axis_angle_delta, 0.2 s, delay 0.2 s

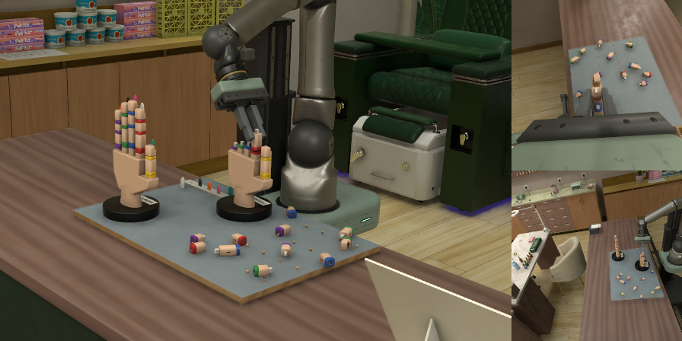R 188 -341 200, 63 -10 -77, -13 -99 2, 18. Base. Camera 1429 -1541 670, -68 66 -30, 69 72 3

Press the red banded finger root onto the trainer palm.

position: 0.3 0.0 -1.6; rotation: 0.37 0.93 -0.03 1.9; gripper: 0.0
base: 0.0 0.0 0.0
